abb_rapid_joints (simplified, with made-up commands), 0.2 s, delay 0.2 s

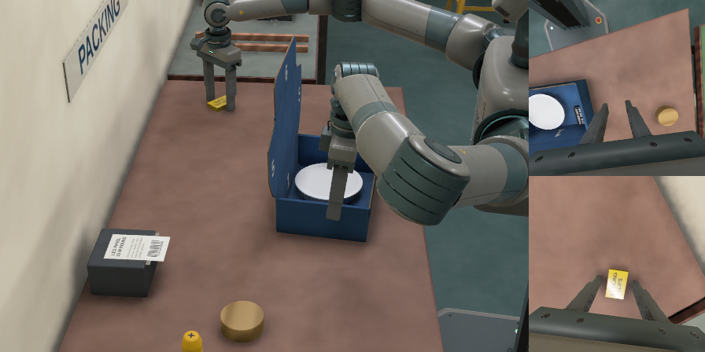R joints 97 33 -105 54 -79 85 -36, 776 -360 16, 0 0 -100, 82 -57 0, 72. L joints 141 60 -117 141 114 -82 74, 385 282 162, 9 0 -100, 0 100 0, 40. Torso joints 529. Base. Camera 257 1548 1041, 17 -82 -54, -98 -20 0
T_ROB_R: MoveAbsJ [96.9,32.6,-104.7,53.7,-78.8,84.8,-35.7], v10, fine, tool0;
T_ROB_R: g_MoveTo 71.9;
T_ROB_L: MoveAbsJ [140.7,60.1,-117.1,140.6,114.1,-82.5,73.8], v10, fine, tool0;
T_ROB_L: g_MoveTo 39.6;
Set_torso [529.5];
Set_base [0.0,0.0,0.0];

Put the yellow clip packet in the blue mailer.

T_ROB_R: MoveAbsJ [96.9,32.5,-104.7,53.5,-78.8,84.8,-35.8], v10, fine, tool0;
T_ROB_R: g_MoveTo 39.9;
Set_base [-0.1,0.0,0.0];
